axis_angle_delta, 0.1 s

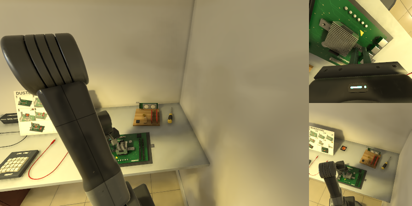R 390 -27 42, 0 0 -100, -35 94 0, 13. Base. Camera -91 -42 651, 72 -39 -57, -48 -88 0

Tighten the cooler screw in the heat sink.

position: 0.0 0.3 0.5; rotation: 0.00 0.00 1.00 27.1
base: 0.0 0.0 0.0
